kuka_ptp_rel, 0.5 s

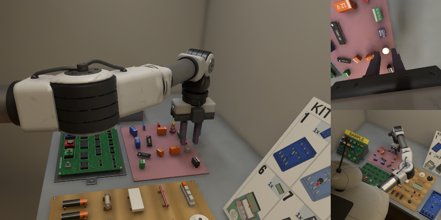R joints 32 97 -95 70 -82 88 -43, 871 27 896, 0 0 -100, 99 -17 0, 27. Torso joints 606. Camera 496 -552 1293, 41 81 -41, 91 -42 7

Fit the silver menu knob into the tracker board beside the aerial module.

PTP_REL {A1 -0.04, A2 -1.89, A3 -0.97, A4 -0.32, A5 -0.72, A6 -1.46, A7 -0.34}
